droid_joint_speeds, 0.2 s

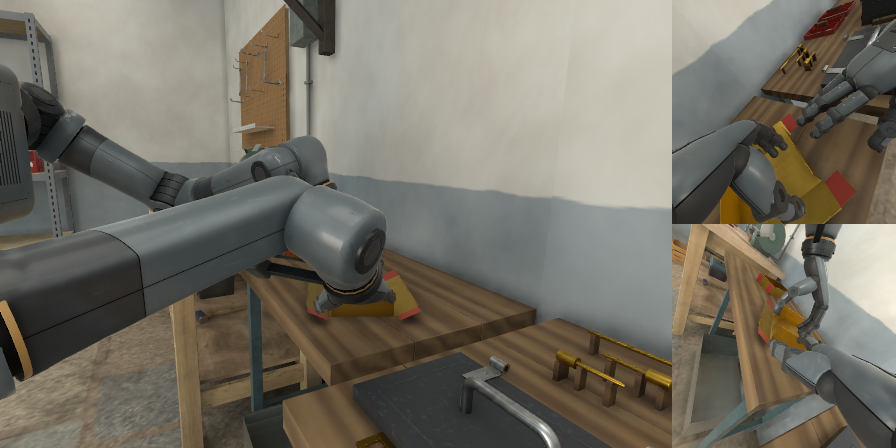R joints 30 51 -31 102 76 -59 -25, 596 -164 19, 5 10 -99, 51 85 11, 53, tips 72 87 86, 34 148 88, 6 163 85, -22 148 93. L joints 49 24 -44 91 38 -81 42, 630 0 60, -17 -5 -99, -95 28 15, 70, tips 17 -7 124, 28 -93 124, 6 -94 126, -17 -91 122. Torso joints 587. Base. Camera 461 -600 272, 25 95 -18, 97 -25 1

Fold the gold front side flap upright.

[-0.15, 0.20, 0.05, 0.77, -0.64, -0.06, 1.25, 0.49, 0.000, 0.000, 0.000, 0.003, 0.005, -0.002, 0.000, -0.020, 0.028, 0.000, 0.000, 0.000, 0.00, 0.19, 0.17, 0.19, 0.10, 0.04, -0.25, 0.13, 0.000, 0.043, 0.000, 0.001, -0.023, 0.006, 0.000, -0.024, -0.002, -0.004, -0.030, -0.007, 0.000, 0.000, 0.000, -0.01]
